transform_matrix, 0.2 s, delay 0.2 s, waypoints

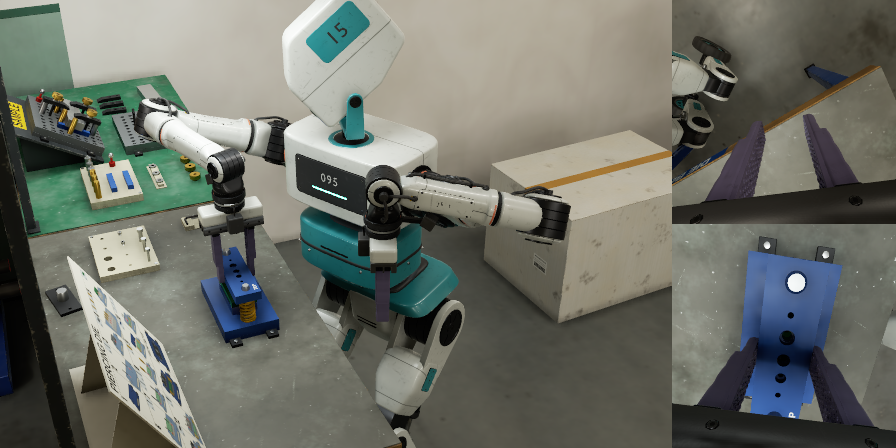R 371 -83 950, 0 0 -100, -88 48 0, 56. L 351 299 1018, 0 0 -100, 78 62 0, 44. Base. Camera 1433 1108 1994, -66 -56 -51, -64 77 -2
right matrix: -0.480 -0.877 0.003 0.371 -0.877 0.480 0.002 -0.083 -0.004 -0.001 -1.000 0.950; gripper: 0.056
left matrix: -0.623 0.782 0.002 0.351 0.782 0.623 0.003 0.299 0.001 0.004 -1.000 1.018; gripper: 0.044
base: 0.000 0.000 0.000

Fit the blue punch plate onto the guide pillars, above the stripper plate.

right matrix: -0.480 -0.877 0.001 0.370 -0.877 0.480 -0.002 -0.083 0.001 -0.002 -1.000 0.950; gripper: 0.066
left matrix: -0.617 0.787 0.004 0.350 0.787 0.617 0.005 0.299 0.001 0.006 -1.000 1.018
